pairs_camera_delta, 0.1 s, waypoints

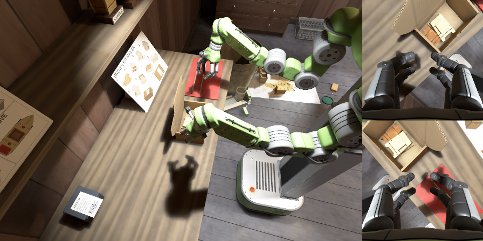R 129 -251 1116, -25 72 65, -60 -64 48, 32, tips 18 -24 146, 18 24 147, -18 24 146, -18 -24 147. L 53 59 904, -12 28 95, 86 -44 24, 32, tips 18 24 147, 18 -24 147, -18 -24 146, -18 24 146. Base. Camera 996, -3 -56 -83

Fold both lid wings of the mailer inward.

R: position x=-26 y=+0 z=-27 rotation rx=-1.0 ry=-10.8 rz=-15.2 thumb thumb_x=+0 thumb_y=+0 thumb_z=+0 index index_x=+0 index_y=+0 index_z=+0 middle middle_x=+0 middle_y=+0 middle_z=+0 ring ring_x=+0 ring_y=-1 ring_z=+0 | L: position x=-22 y=-26 z=-8 rotation rx=+1.5 ry=+9.7 rz=+15.9 grip=+1 thumb thumb_x=+0 thumb_y=+0 thumb_z=+0 index index_x=+0 index_y=+0 index_z=+0 middle middle_x=+0 middle_y=+0 middle_z=+0 ring ring_x=+0 ring_y=+0 ring_z=+0 | base forward=+0 left=+1 turn_left=+0.0
